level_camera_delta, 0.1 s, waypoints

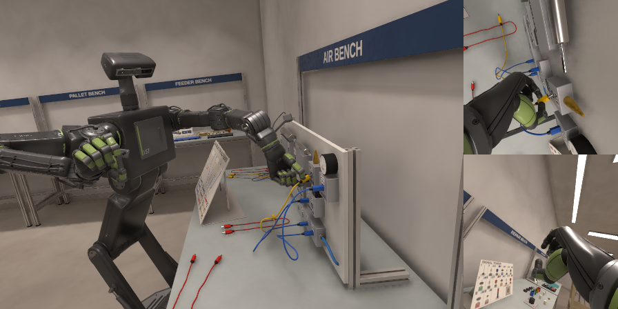R -236 136 525, 72 31 -62, 12 -94 -32, 14, tips 18 26 106, 17 68 108, 6 43 74, -10 40 66, -22 39 60. L 177 299 743, 52 47 -71, 0 -84 -55, 2, tips 17 -33 107, 19 -55 109, 6 -45 63, -10 -43 56, -22 -42 51. Base. Camera 554, -3 25 97, 99 11 0

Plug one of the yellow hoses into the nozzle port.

R501500500t500500501m500500500r500500500l500500500 L501498500500500500498t499497498i502510494m500501501r500500500l501501501 B500500500
